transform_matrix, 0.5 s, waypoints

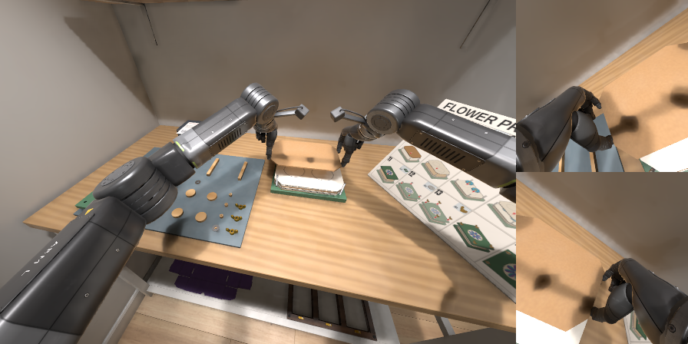R 651 -280 99, 3 7 -100, 98 -18 2, 39, tips 12 10 124, 14 84 126, 6 44 73, -10 41 65, -21 39 58. L 690 -51 101, 0 -6 -100, -99 16 -1, 39, tips 12 -9 124, 14 -84 125, 6 -44 73, -10 -40 65, -21 -39 58. Base. Head 0 30. Camera 179 -7 434, 76 0 -65, 0 -100 -1
right matrix: 0.174 0.984 0.028 0.651 0.982 -0.175 0.067 -0.280 0.071 0.016 -0.997 0.099; gripper: 0.039; thumb: 0.012 0.010 0.124; index: 0.014 0.084 0.126; middle: 0.006 0.044 0.073; ring: -0.010 0.041 0.065; little: -0.021 0.039 0.058
left matrix: -0.161 -0.987 0.001 0.690 -0.985 0.161 -0.059 -0.051 0.058 -0.010 -0.998 0.101; gripper: 0.039; thumb: 0.012 -0.009 0.124; index: 0.014 -0.084 0.125; middle: 0.006 -0.044 0.073; ring: -0.010 -0.040 0.065; little: -0.021 -0.039 0.058
base: 0.000 0.000 0.000
head: 0.001 0.517

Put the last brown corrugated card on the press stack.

right matrix: 0.167 0.986 0.027 0.653 0.983 -0.169 0.066 -0.272 0.069 0.015 -0.997 0.100; gripper: 0.038; thumb: 0.015 0.010 0.124; index: 0.016 0.083 0.125; middle: 0.006 0.044 0.072
left matrix: -0.166 -0.986 -0.001 0.691 -0.984 0.166 -0.067 -0.050 0.066 -0.010 -0.998 0.099; thumb: 0.015 -0.010 0.124; index: 0.014 -0.083 0.126
base: -0.006 -0.012 -0.010
